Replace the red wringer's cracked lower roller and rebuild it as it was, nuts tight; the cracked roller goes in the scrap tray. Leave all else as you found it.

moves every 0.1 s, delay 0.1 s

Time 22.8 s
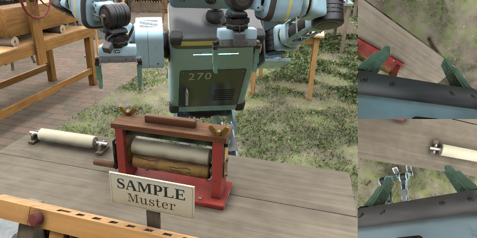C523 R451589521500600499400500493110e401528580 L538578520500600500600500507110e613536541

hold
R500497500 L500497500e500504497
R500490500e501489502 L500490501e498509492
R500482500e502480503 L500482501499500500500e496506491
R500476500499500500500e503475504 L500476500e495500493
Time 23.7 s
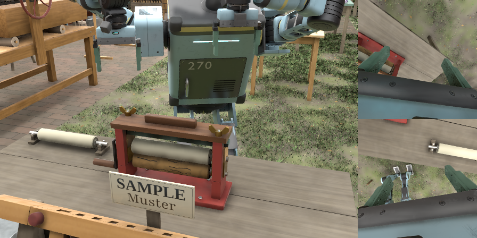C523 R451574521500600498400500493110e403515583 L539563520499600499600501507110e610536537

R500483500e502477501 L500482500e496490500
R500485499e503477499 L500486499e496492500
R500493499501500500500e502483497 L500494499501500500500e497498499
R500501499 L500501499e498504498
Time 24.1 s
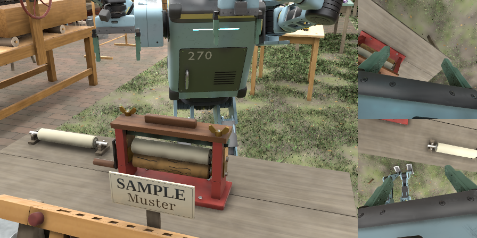C523 R451567521500600498400500493110e404505583 L538556520499600499600501507110e609531537

hold
hold
R500497501
hold
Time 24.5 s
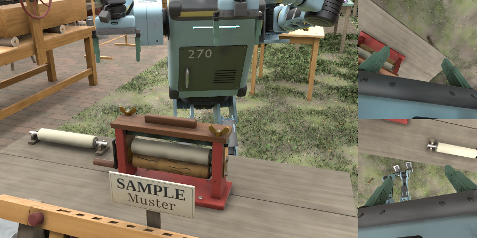C523 R451568521500600499400500493110e404504582 L538557520499600500600501507110e608533537

B504500496
B515501487
B530503475
B543504465
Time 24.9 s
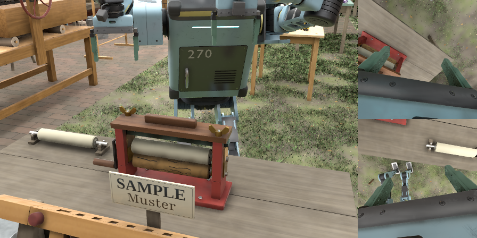C523 R448567520500600499400500496110e403504582 L536556517499600499600501504110e607533533

B553504457
B558503452
B558503451
B554503454
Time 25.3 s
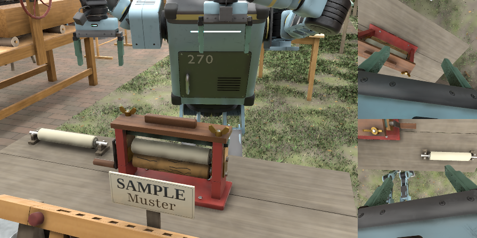C523 R438567507500600499400500509110e401504576 L524557492499600500600501491110e597533503

B546503461
B535503470
B521502482
hold
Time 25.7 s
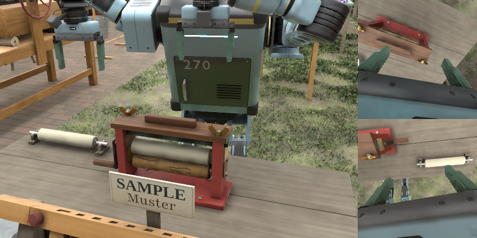C523 R427568499500600499402500520110e399504571 L511557474499600500598501480110e584533474

hold
hold
hold
hold
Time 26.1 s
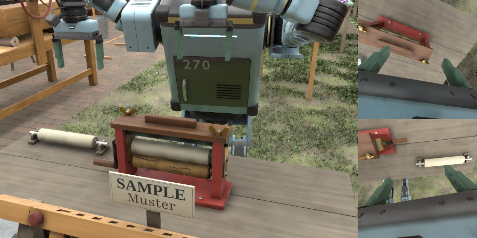C523 R427567500500600499402500520110e398504571 L511556475499600500598501480110e583532472

hold
hold
hold
hold
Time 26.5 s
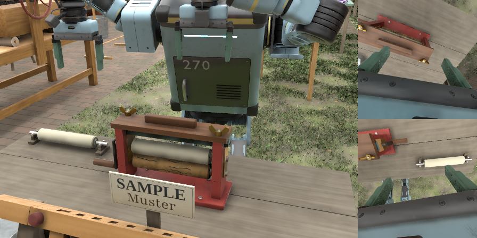C523 R427567500500600499402500520110e398504571 L511557475499600500598501480110e583533472

hold
R500500500500500500460 L502506493500486500460e508489503
R500500500500500500460 L504512486500471500460e518477506
R500500500500500500460 L506517480500460500460e517476507
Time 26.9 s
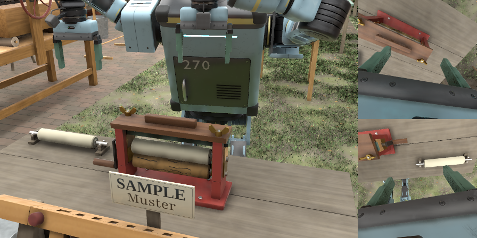C523 R427567499500600499402500520096e398504571 L512558472500600500600500494099e584531473

R500500500500500500460 L507520476500453501460e515488504
R500500500500500500472 L507521475500450501469
L507521475500450500500
L507521476500451500500
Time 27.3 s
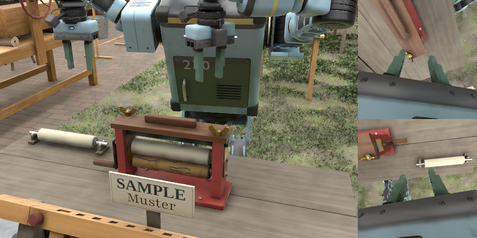C523 R427567499500600499402500520046e398504571 L514567463499600500580500560046e590525474

L506520476500451500500
L506520476500450500500
L506521476500452500500
L506518480500460499500e501504499
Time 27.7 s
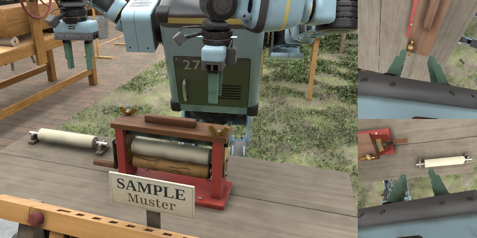C523 R427567499500600499402500520046e398504571 L517576452500600500518500598046e592528473

L505512486499470499500
L502506493499483500500
hold
hold
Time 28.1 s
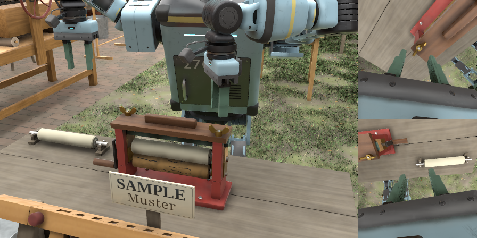C523 R427567499500600499402500520046e398503571 L519581447500600500480500598046e592530473

hold
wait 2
R499500500500501500500
R498500500499502500500
R495500501499504499500
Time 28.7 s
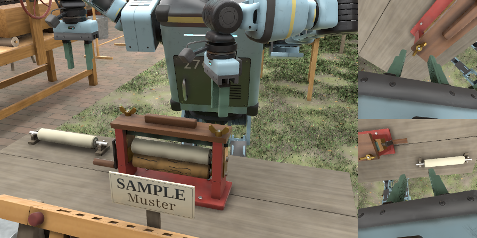C523 R427567499500600499402500521046e398503571 L519581447500600500481500598046e592530473

R493499501498507499500
R491500502498510499500
R489501503497512498500
R487501502496514497500
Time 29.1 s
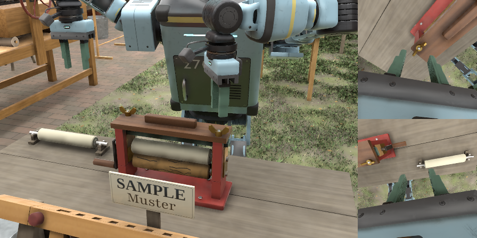C523 R424567500501600496405502530046e397505574 L519581447500600500481500598046e592530473

R485502503496515497500
R484503503497517496500e495510517
R484504503496519495500e495512518
R484505503496521494500
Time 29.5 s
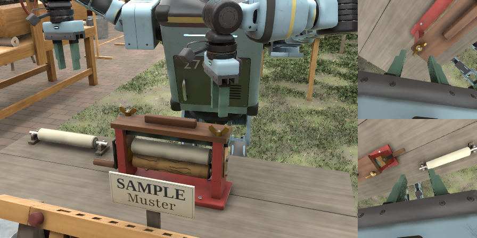C523 R418568501505599490415509551046e394510581 L519581447500600500481500598046e592530473

R485506503496522493500
R485509503496523492500
R488511502496523491500
R490513500497523490500
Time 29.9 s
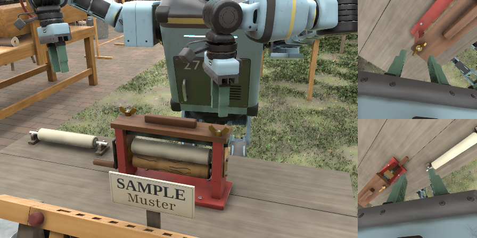C523 R411571502511598481438522575046e390518588 L519581447500600500481500598046e592530473

R493514498497523488500e491529511
R497515495498522487500e490534508
R501516493499520487500e491534503
R505517492500517487500e492534500
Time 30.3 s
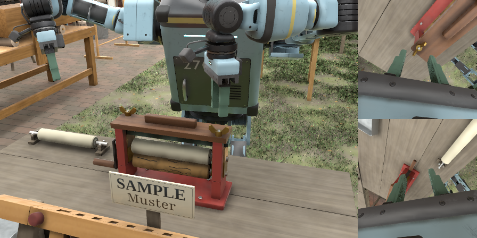C523 R408577501521594471471534590046e386531593 L519581447500600500481500598046e592530473

R511515490500513487500e493533495
R515514489501509487500e494533489
R520512488501504488500e494533485
R524509487501498490500e496533480 Le499497502
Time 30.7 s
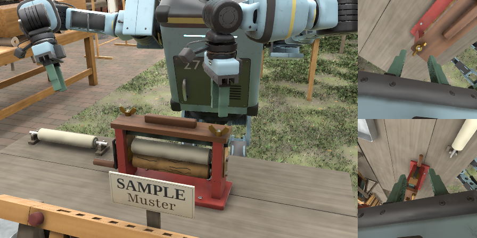C523 R412584497533588467498536593046e383545591 L519581447500600500481500598046e592530473

R527506488502494492500e496527475
R529504488502490494500e499524470
R533501487501487495500e500521467
R534499488502487497500e502515464 L500500499
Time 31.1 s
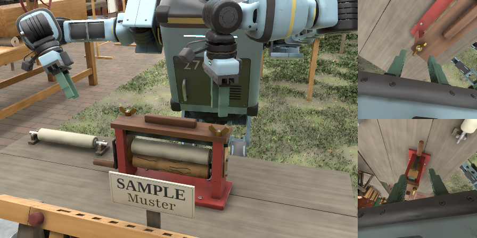C523 R423587492546584472495534594046e382558581 L519581447500600500481500598046e592529473

R533497489502487499500e503510464
R533495490503488500500e505505462
R531495492504490502500e506500463
R529494492505493504500e507494464
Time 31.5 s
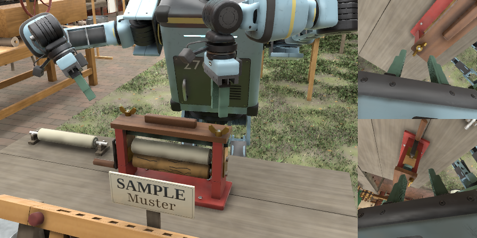C523 R438586487552584485477531592046e383563565 L519581447500600500481500598046e592529473

R527495493505495506500e508491466
R524495493505498507500e510488467
R521495495505500508500e510485471
R518495496505501509500e510482474
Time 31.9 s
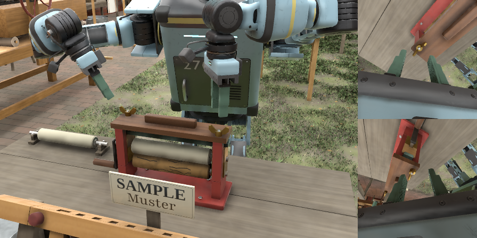C523 R450583484546589496468521592046e387559549 L519581447500600500481500598046e592529473

R516495496504502510500e511481475
R513495496504503511500e511478478
R510496497503504511500e511478481
R508495497502504511500e511480483
